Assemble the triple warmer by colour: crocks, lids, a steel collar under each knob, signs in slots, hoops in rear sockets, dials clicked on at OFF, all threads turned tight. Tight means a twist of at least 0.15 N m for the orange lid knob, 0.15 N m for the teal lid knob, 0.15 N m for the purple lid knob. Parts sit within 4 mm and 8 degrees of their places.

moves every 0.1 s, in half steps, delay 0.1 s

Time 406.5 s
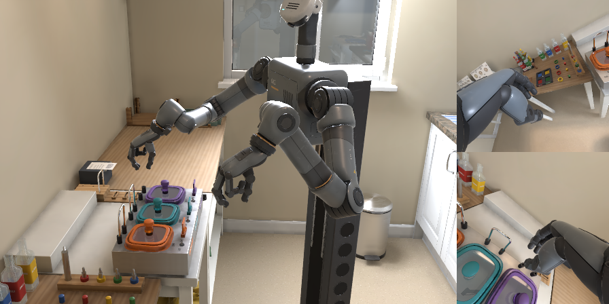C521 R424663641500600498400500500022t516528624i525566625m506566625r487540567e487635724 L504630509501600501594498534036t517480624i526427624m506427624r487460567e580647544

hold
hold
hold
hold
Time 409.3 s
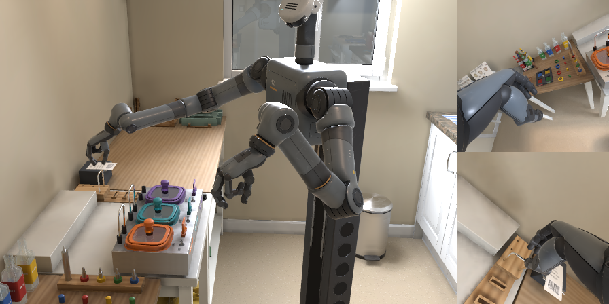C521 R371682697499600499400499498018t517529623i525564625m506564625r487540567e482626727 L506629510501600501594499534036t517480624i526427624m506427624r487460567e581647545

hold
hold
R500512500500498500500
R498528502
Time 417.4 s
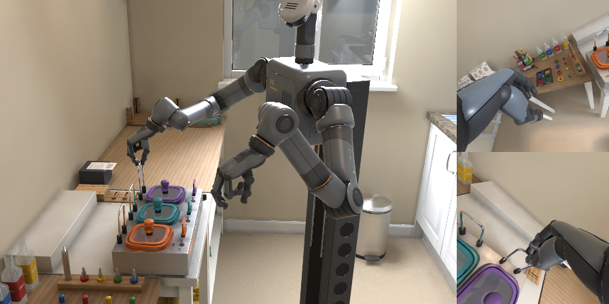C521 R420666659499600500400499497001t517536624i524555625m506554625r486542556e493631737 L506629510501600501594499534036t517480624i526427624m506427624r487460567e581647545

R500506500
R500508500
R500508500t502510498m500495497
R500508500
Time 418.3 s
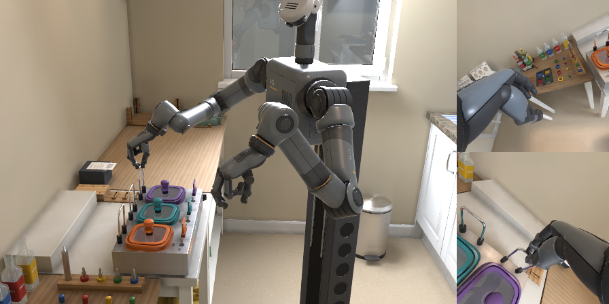C521 R420668659499600500400499497001t517536624i524555625m506553625r486542556e494632737 L506629510501600501594499534036t517480624i526427624m506427624r487460567e581647545

R502518500
R502518500
R502514500t501507498i500496499m500496498e500498502
Rt500502499i500499499m500499499
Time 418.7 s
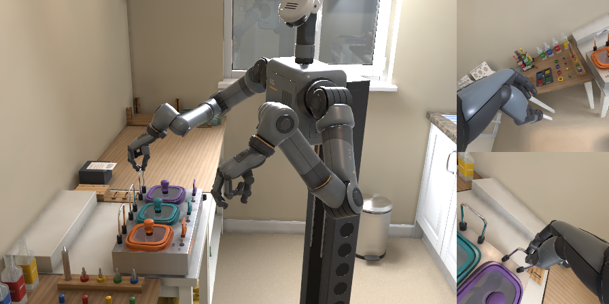C521 R421671659499600500400499497001t517536624i524555625m506553625r486542556e494632737 L506629510501600501594499534036t517480624i526427624m506427624r487460567e581647545

Rt500499500i500501500m500501500
R500504500t500499500m500502500
Rt500498500i500502500m500502500
Rt500498500i500503500m500503500
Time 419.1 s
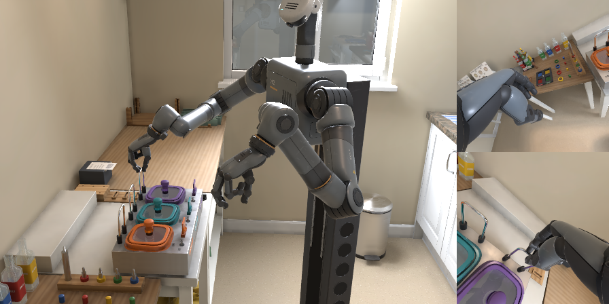C521 R421672659499600500400499497005t517534625i524556625m506555625r486542556e494632737 L506629510501600501594499534036t517480624i526427624m506427624r487460567e581647545

Rt500495500i501506500m500506500r500499502
Rt500492499i501510500m500510500r500499505
Rt500494499i501508500r500500506
Rt500497499r500499505
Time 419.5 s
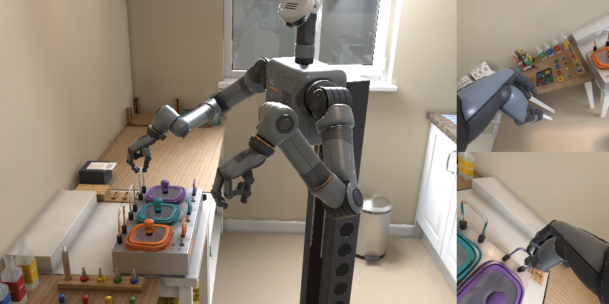C521 R421672659499600500400499497020t517528624i525565625m506564624r487541560e494632737 L506629510501600501594499534036t517480624i526427624m506427624r487460567e581647545

Ri500501500r500499505
Rm500501500r500499504
hold
Rr500500502
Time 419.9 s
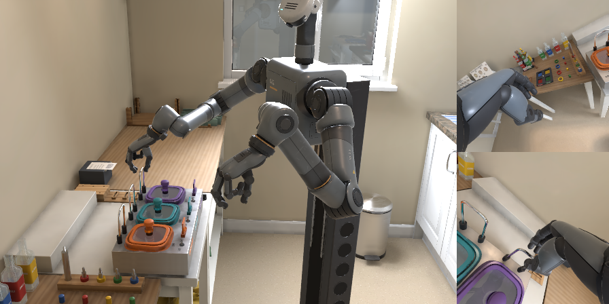C521 R421672659499600500400499497022t517527623i525566625m506566625r487541566e494632737 L506629510501600501594499534036t517480624i526427624m506427624r487460567e581647545

hold
hold
R503482505500496500500t500501500i500498500m500499500
R510466512500490500500t500505499i500496499m500497499r500500498
R521466521500480500500t500501500i500499500m500499500r500499500
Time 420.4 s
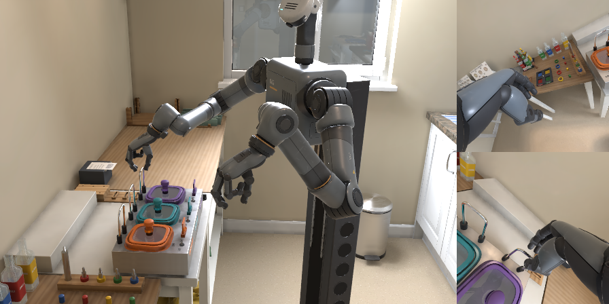C521 R422668660499600500400499491018t517529623i525564624m506565624r487541566e495630739 L506629510501600501594499534036t517480624i526427624m506427624r487460567e581647545

R530476531500472500500
R535488536498466500500r500500501
R537500538498462500500i500501500
R537506538498462500500
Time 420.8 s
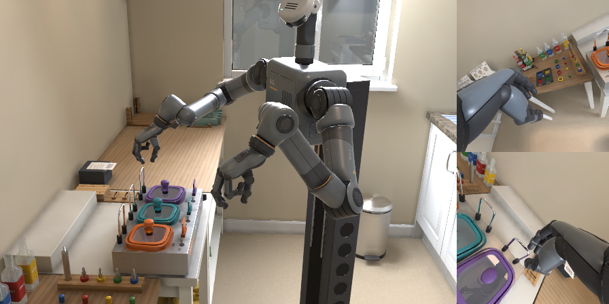C521 R429666667498600499405498469020t517528623i525565625m506565624r487540567e503622752 L506629510501600501594499534036t517480624i526427624m506427624r487460567e581647545

R537510538498462500500
R537516538500462500500
R537518538500464500500
R537520538498464500500
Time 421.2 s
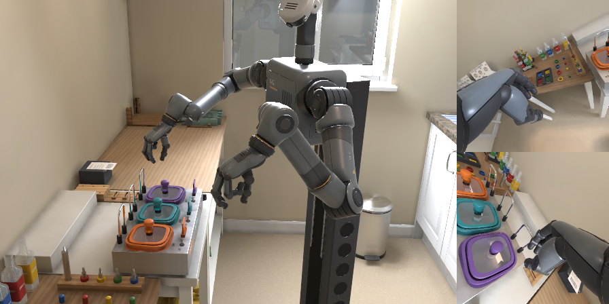C521 R437669675498600499418498443020t517528623i525565625m506565624r487540567e512610762 L506629510501600501594499534036t517480624i526427624m506427624r487460567e581647545

R537524538498462500500e521420523
R537526538498462500500
R537528538498462500500
R537532538498462500500
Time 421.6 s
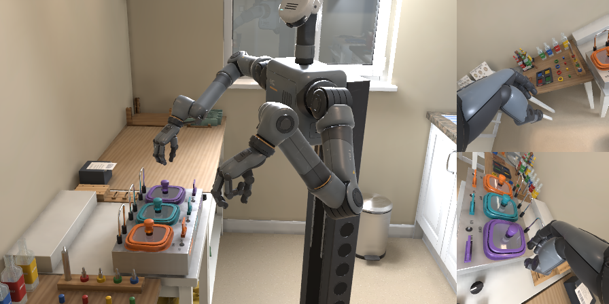C521 R445675683498600497437497422020t517528623i525565625m506565624r487540567e515592765 L506629510501600501594499534036t517480624i526427624m506427624r487460567e581647544

R535534538500464500500
R534534540500464500500
R534538540500462500500
R537542538500462500500
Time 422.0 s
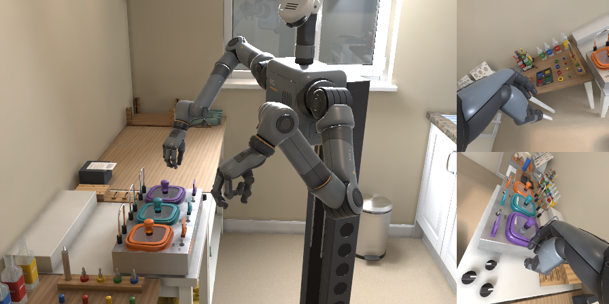C521 R453683692498600497460496408020t517528623i525565625m506565624r487540567e513580763 L506629510501600501594499534036t517480624i526427624m506427624r487460567e581647544

R539546536498462498500
R539550536498462498500
R537556536498462500500
R533564533498466500500
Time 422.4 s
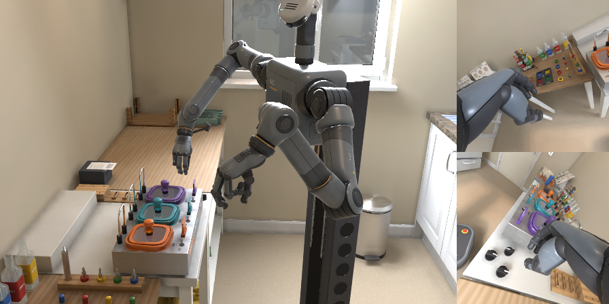C521 R461696701499600495490495401020t517528623i525565625m506565624r487540567e515589765 L506629510501600501594499534036t517480624i526427624m506427624r487460567e581647544

R526568526500472500500
R516552515500484500500
R507532507500492500500
R502514502
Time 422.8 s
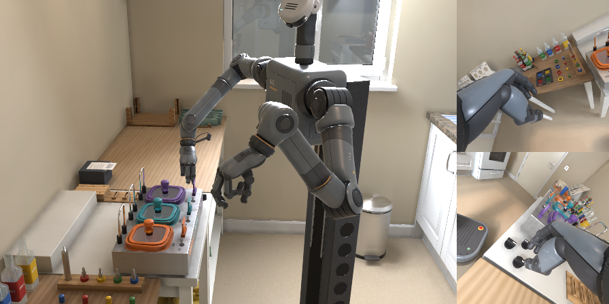C521 R464705703500600495501495400020t517528623i525565625m506565624r487540567e518601766 L506629510501600501594499534036t517480624i526427624m506427624r487460567e581647544

hold
hold
hold
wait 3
R500516498500502500500
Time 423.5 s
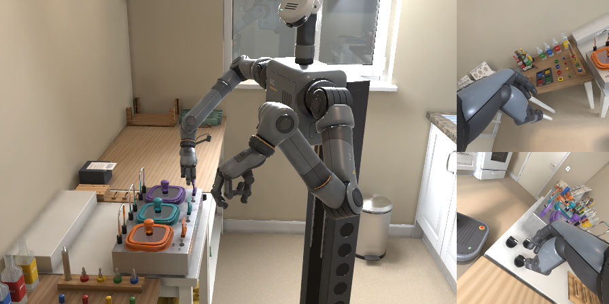C521 R464706703499600495501495400020t517528623i525565625m506565624r487540567e518601766 L506629510501600501594499534036t517480624i526427624m506427624r487460567e581647544

R498532498500504500500
R498540498
R500540500t500502500i500497500m500497500
R500532500t500504500i500495500m500495500
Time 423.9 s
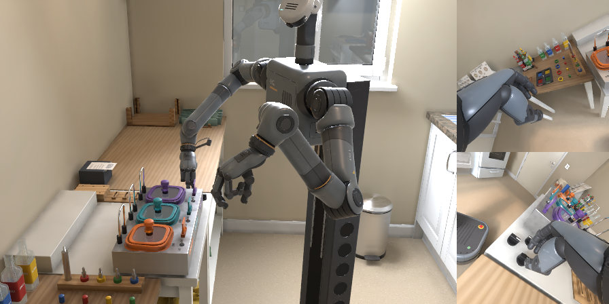C521 R464712703500600495500495400020t517528623i525565625m506565625r487540567e518609765 L506629510501600501594499534036t517480624i526427624m506427624r487460567e581647544

R500520500t500504500m500495500
R500508500t500504500i500495500m500495500
Rt500504500i500495500m500495500
Rt500504500i500495500m500495500
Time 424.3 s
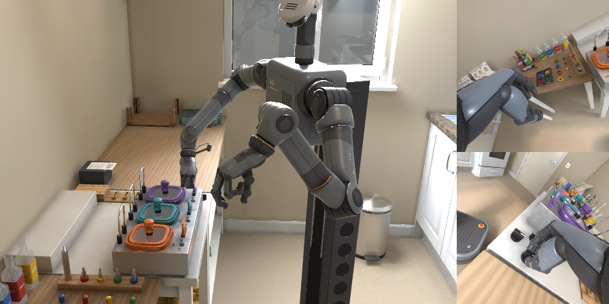C521 R464716703499600495500495400010t517532623i525560625m506559625r487540567e518611764 L506629510501600501594499534036t517480624i526427624m506427624r487460567e581647544

Rt500507498i500496498m500497498
Rt503524491i499489495m500490494r500500498
Rt505538480i499481491m500483489r500500497
R500498500t506541477i498478490m500480489
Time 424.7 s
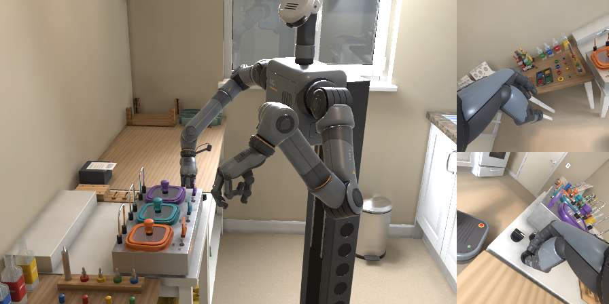C521 R464716703499600495500495400006t517534623i524558624m506557624r487540566e518611764 L506629510501600501594499534036t517480624i526427624m506427624r487460567e581647544

R500480500t506541477m500480489r500500497
R500458498t507540477i498477489r500500497
R501434490m500479488e491438509
R503418480r500500497
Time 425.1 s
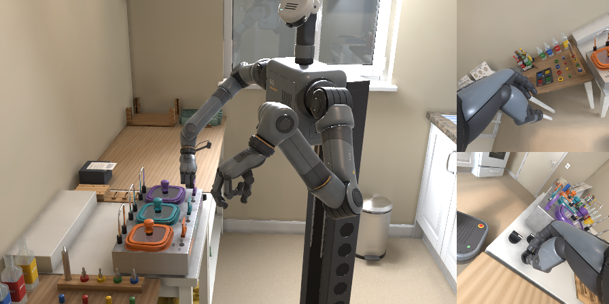C521 R464710703499600495499495400005t516536623i524558625m506557624r487540562e518603765 L506629510501600501594499534036t517480624i526427624m506427624r487460567e581647544

R503412464
R506414446
R506420430498500500500r500501497
R508428420
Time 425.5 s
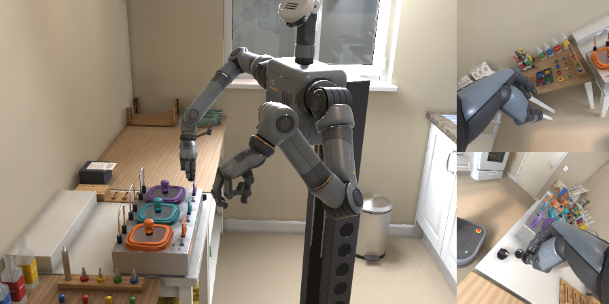C521 R465691694499600495500495400005t516536623i524558625m506557624r487540560e515588765 L506629510501600501594499534036t517480624i526427624m506427624r487460567e581647545

R509440414496500499500
R510448408
R509462402r500501499
R509476398496500497500
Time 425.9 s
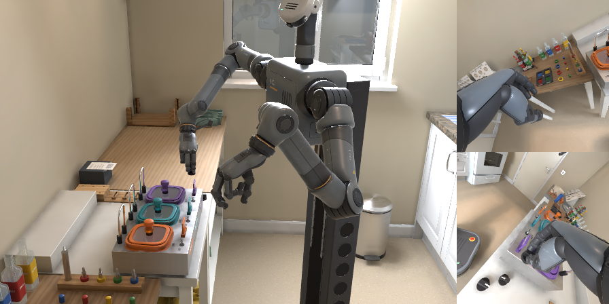C521 R467679675499600494500494400005t516536623i524558625m506557624r487541557e511591764 L506629510501600501594499534036t517480624i526427624m506427624r487460567e581647545

R509498398
R508520404496500499500
R507546426
R505560454
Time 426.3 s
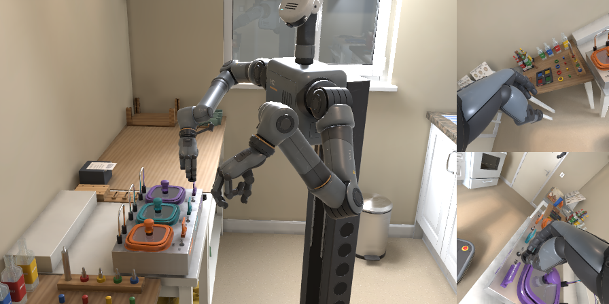C521 R469680653501600491500491400005t516536623i524558625m506557624r486542556e505613758 L506629510501600501594499534036t517480624i526427624m506427624r487460567e581647545

R503552478
R503532494
R502514500
hold
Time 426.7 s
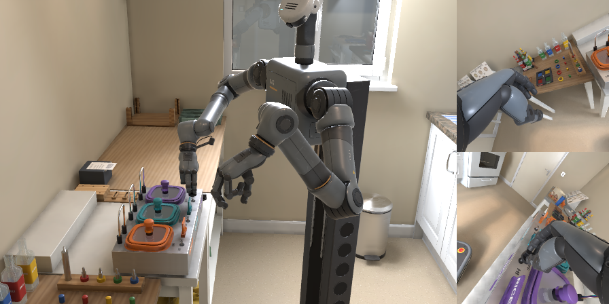C521 R470689649501600491500491400005t516536623i524558625m506557624r486542556e505620755 L506629510501600501594499534036t517480624i526427624m506427624r487460567e581647545

hold
hold
hold
hold
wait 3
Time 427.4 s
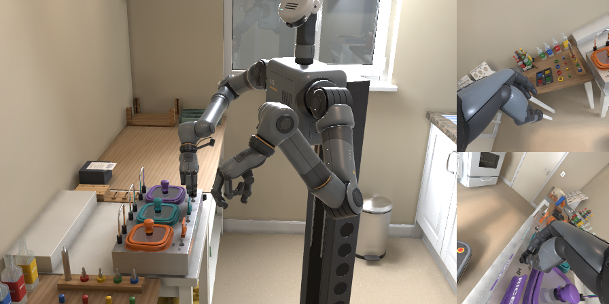C521 R470689649500600491500491400005t516536623i524558625m506557624r486542556e506620755 L506629510501600501594499534036t517480624i526427624m506427624r487460567e581647545

R500512500
R500526500500502498500t508539478r500501500
R502532500
R500534502
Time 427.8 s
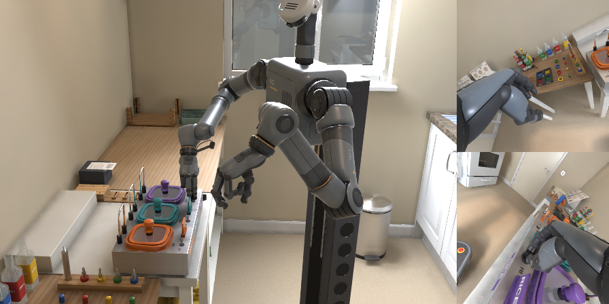C521 R470694649501600491499491400005t517536623i524558625m506557624r486543556e506623754 L506629510501600501594499534036t517480624i526427624m506427624r487460567e581647545

R500532500
R502538502500500500500t506540477
R500538502
R500536502
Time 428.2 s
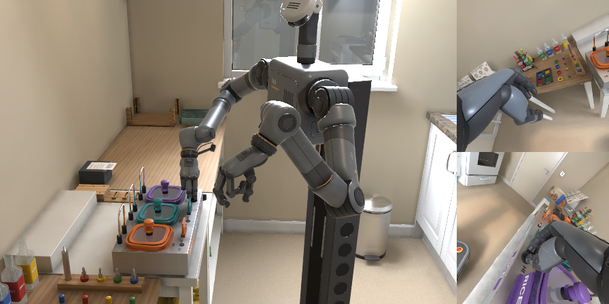C521 R470694649500599490499490401005t517536622i524558624m506557624r486543556e506624753 L507629510500600501594500534036t517480624i526427624m506427624r487460567e581647545

R500524500 L491504495
R500510500
R500502500
R500496502
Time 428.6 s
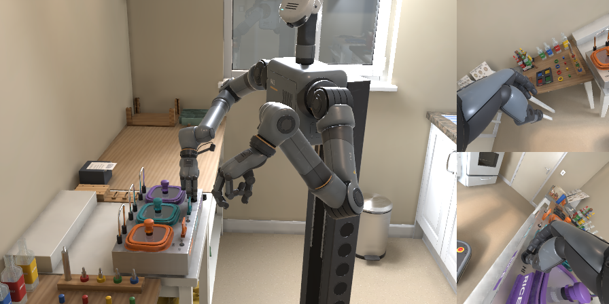C521 R470694649501600491499491400005t517536622i524558625m506557624r486543556e506623754 L506629510501600501594499534036t517480624i526427624m506427624r487460567e581647545

L498498500
R500496500 L500498502
hold
hold
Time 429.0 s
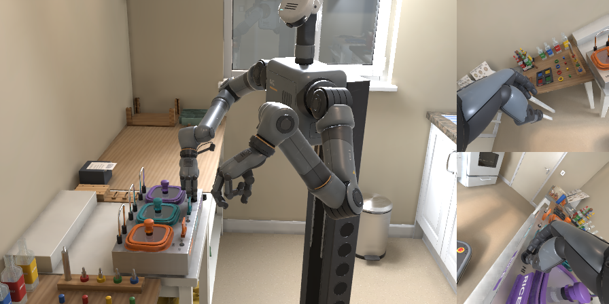C521 R470694649501600490499490400005t517536622i524558625m506557624r486543556e506623754 L506629510501600501594499534036t517480624i526427624m506427624r487460567e581647544

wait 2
R500498500t503522492i499488496m500489495
R500500502t500501500i500499500m500499500
Rt500499500i500501500m500501500
Rt500499499i500501499m500501499
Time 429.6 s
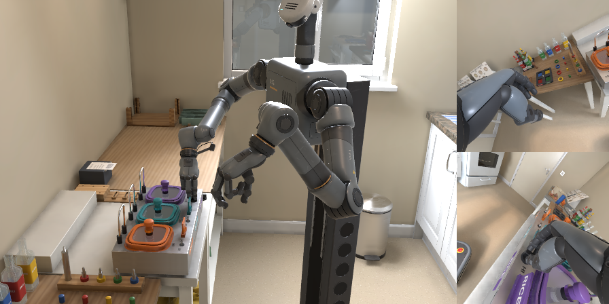C521 R470694649501600490499490400009t517534623i525560625m506559625r486543556e506623754 L506629510501600501594499534036t517480624i526427624m506427624r487460567e581647545

Rt500499499i500502499m500502499
Rt500498500i500502500m500502500
Rt500495500i501505500m500506500r500498504
Rt500495501r500497506
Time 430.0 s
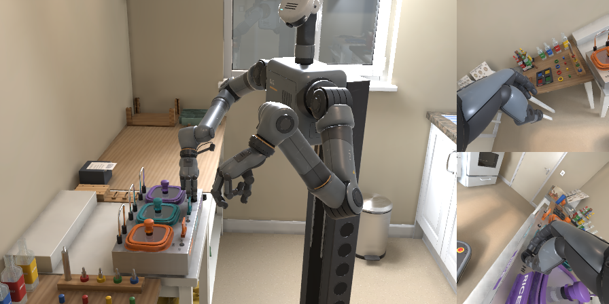C521 R470694649501600490499490400014t517532623i525563625m506562625r486543557e506623754 L506629510501600501594499534036t517480624i526427624m506427624r487460567e581647545

R500496498t500497501i500503500m500503500r500498507
R500480498r500499506
R502462502r500500504
R503442519r500500503
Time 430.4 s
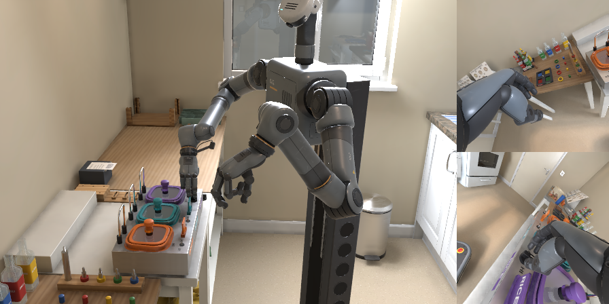C521 R470690649501600490499490400020t517528624i525566625m506565625r487540565e506620755 L506629510501600501594499534036t517480624i526427624m506427624r487460567e581647545

R505430537
R508442566502498500500
R513466589
R515490599502498500500
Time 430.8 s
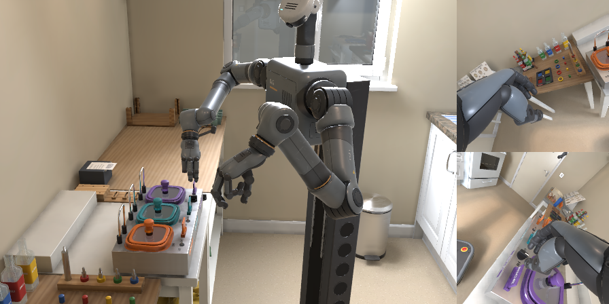C521 R472678665500600491500491400020t517529624i525566625m506565625r487540566e510599763 L506629510501600501594499534036t517480624i526427624m506427624r487460567e581647545

R515512601504498501500
R512532597
R511546591504500501500
R510562582
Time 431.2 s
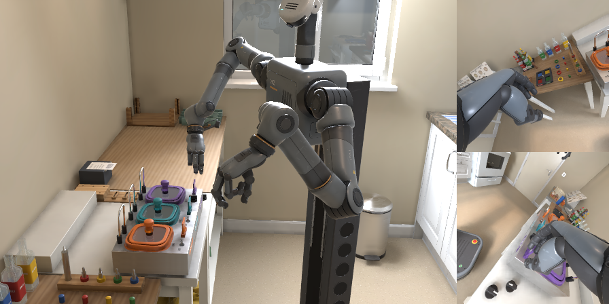C521 R475686686499600494500494400020t517529624i525566625m506565625r487540566e513580764 L506629510501600501594499534036t517480624i526427624m506427624r487460567e581647545

R508576570502498500500
R507578550
R505574531e511566510
R504554515
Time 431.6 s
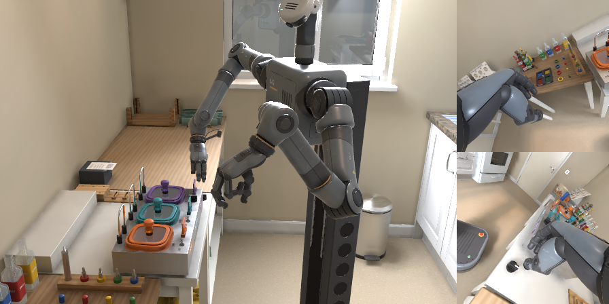C521 R476702695500600494501494400020t517529624i525566625m506565625r487540566e517591766 L506629510501600501594499534036t517480624i526427624m506427624r487460567e581647545

R502532502
R500514498502500500500
hold
hold
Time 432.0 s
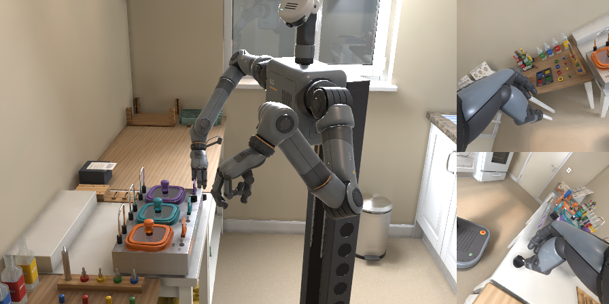C521 R476705695499600495501495400020t517529624i525566625m506565625r487540566e517596766 L506629510501600501594499534036t517480624i526427624m506427624r487460567e581647545

hold
hold
hold
hold
R502516502
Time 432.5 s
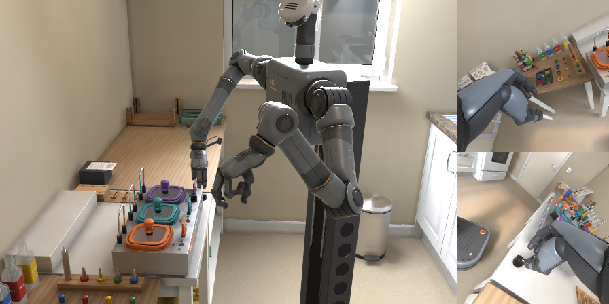C521 R476705695499600495501495400020t517529624i525566625m506565625r487540566e517595766 L506629510501600501594499534036t517480624i526427624m506427624r487460567e581647545

R502532502
R502542502
R500544500t500503500i500497500m500497500
R500534500t500505500i499495500m500495500
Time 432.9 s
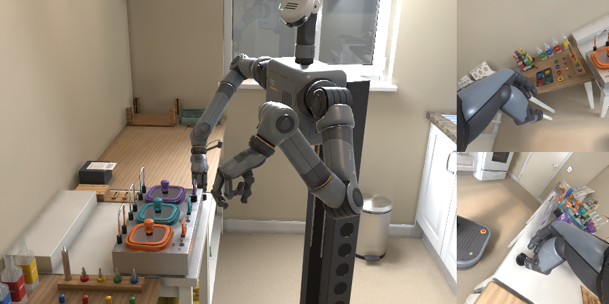C521 R476714695499600495501495400019t517529624i525565625m506564625r487540566e518604766 L506629510501600501594499534036t517480624i526427624m506427624r487460567e581647545

R500520500t500505500i499495500m500495500
Rt500505500i499494500m500495500
Rt500505500i499494500m500495500
Rt500500499i500498500m500497500
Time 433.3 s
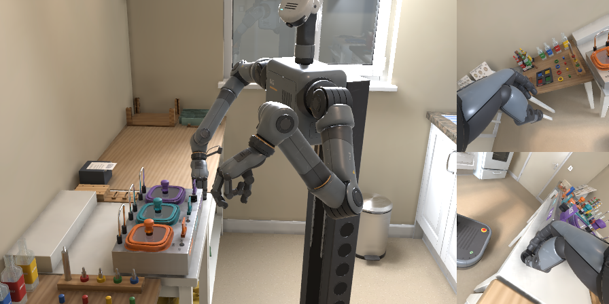C521 R476716695499600495501495400010t517533624i525560625m506559625r487540566e518606765 L506629510501600501594499534036t517480624i526427624m506427624r487460567e581647545

Rt502517494i499492497m500493496r500500499 L500500500
Rt504533485i499485493m500486492r500500497
Rt507543475i498478489m500481488
R500496500t507541476r500500497
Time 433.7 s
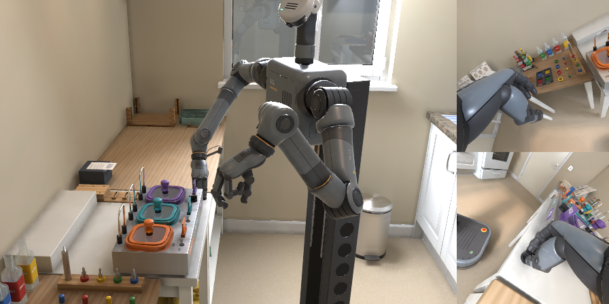C521 R476716695499600495501495400006t516535623i524558625m506558624r487540565e518606765 L506629510501600501594499534036t517480624i526427624m506427624r487460567e581647545

R500480498t507541476i498478489m500480488r500500497
R500460498i498477489
R500446500t507540477m500479488r500500497
R499436496
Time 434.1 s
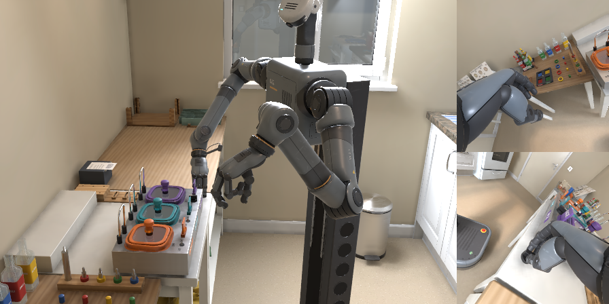C521 R476710695499600495501495400005t516536623i525558625m506558624r487541561e518599766 L506629510501600501594499534036t517480624i526427624m506427624r487460567e581647545

R498422486r500500497
R498410471
R497408453
R496416435r500501498
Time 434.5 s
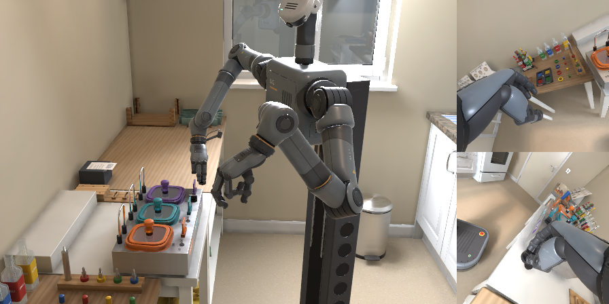C521 R476692691499600495501495400005t516536623i525558625m506558624r487541558e514581764 L506629510501600501594499534036t517480624i526427624m506427624r487460567e581647545

R494428420498500500500
R493438410
R492448404t508540477r500502499
R491458400
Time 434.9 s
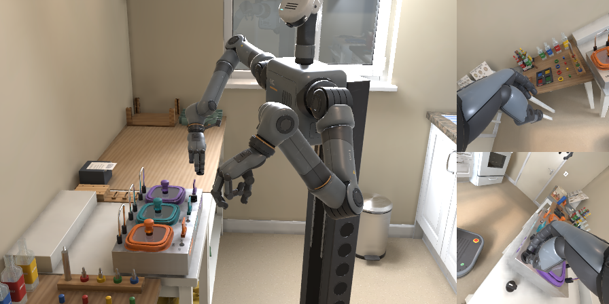C521 R475676670499600495502495400005t516536623i525558625m506558624r487542556e512585764 L506629510501600501594499534036t517480624i526427624m506427624r487460567e581647545

R490468395498502500500
R490472391
R490478389498500500500
R490484389
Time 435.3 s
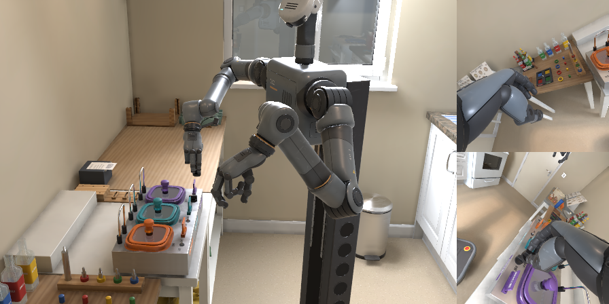C521 R473669647500600494501494400005t516536623i525558625m506558624r486543556e503611757 L506629510501600501594499534036t517480624i526427624m506427624r487460567e581647545

R490490391498500500500
R492494392
R492500392
R492504390496500501500
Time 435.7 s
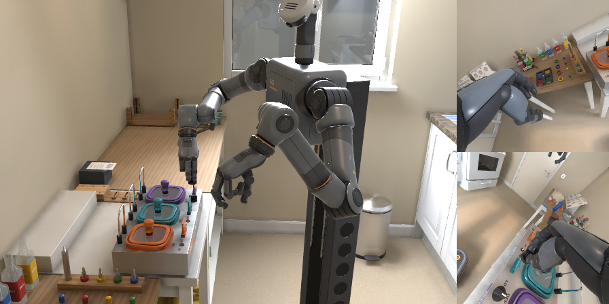C521 R471668626500600493501493400005t516536623i525558625m506558624r486543556e490628737 L506629510501600501594499534036t517480624i526427624m506427624r487460567e581647545

R492508390
R492514392
R490520393498502500500
R490528395
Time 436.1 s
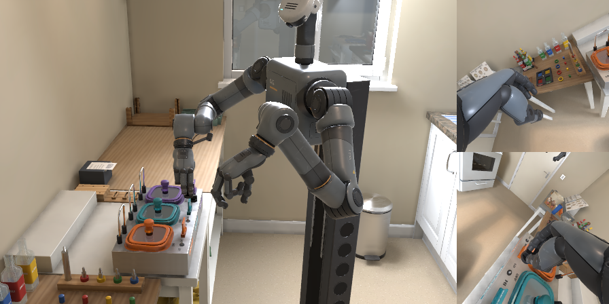C521 R469671599500600492501492400005t516536623i525558625m506558624r486543556e483635715 L506629510501600501594499534036t517480624i526427624m506427624r487460567e581647545

R491538400496500499500
R492548404
R492560422
R492566444
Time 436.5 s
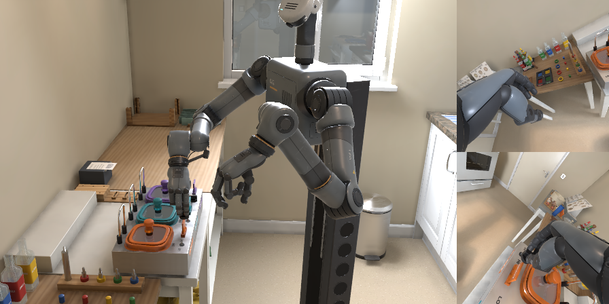C521 R468679580501600491501491400005t516536623i525558625m506558624r486543556e482638695 L506629510501600501594499534036t517480624i526427624m506427624r487460567e581647545

R494554471
R498534490
R498516502
hold
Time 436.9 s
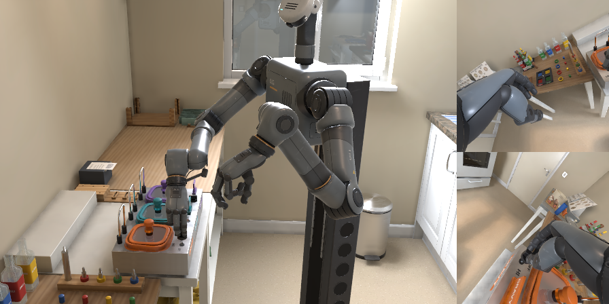C521 R467688574501600491501491400005t516536623i525558625m506558624r486543556e484640690 L506629510501600501594499534036t517480624i526427624m506427624r487460567e581647545

hold
hold
hold
hold
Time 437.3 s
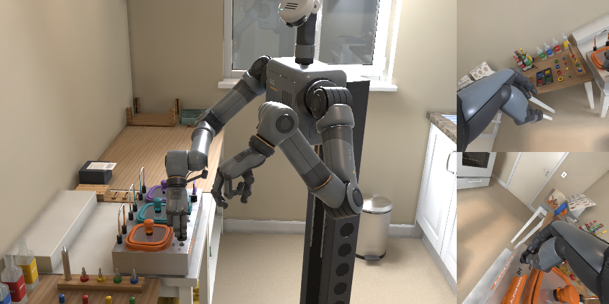C521 R467688574501600491501491400005t516536623i525558625m506558624r486543556e484640690 L506629510501600501594499534036t517480624i526427624m506427624r487460567e581647545

hold
hold
hold
R498514500498502500500
R498526500496502499500
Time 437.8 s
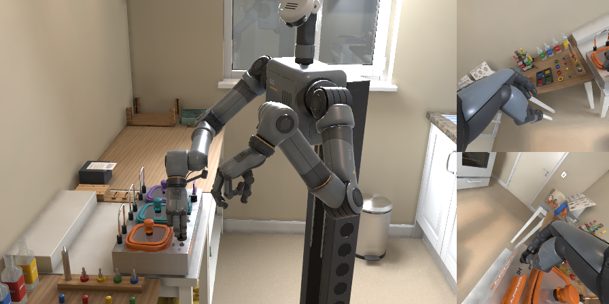C521 R466690574501599490500490401005t516536623i525558625m506558624r486543556e485640690 L506629510501600501594499534036t517480624i526427624m506427624r487460567e581647545

R500534500
R500534500
R500532502
R500538502
